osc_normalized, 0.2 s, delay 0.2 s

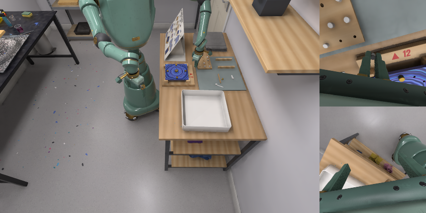R 598 -153 1058, 0 0 -100, -89 -45 0, 110. L 379 409 871, -1 0 -100, 60 -80 -1, 11. Base. Camera 1249 -270 1797, -54 22 -82, 39 92 -2

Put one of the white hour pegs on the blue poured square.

[0.000, 0.000, 0.000, 0.000, 0.000, 0.000, -1.00, 0.077, -0.209, 0.056, 0.000, 0.001, -0.241, 0.90, 0.000, 0.000, 0.000]
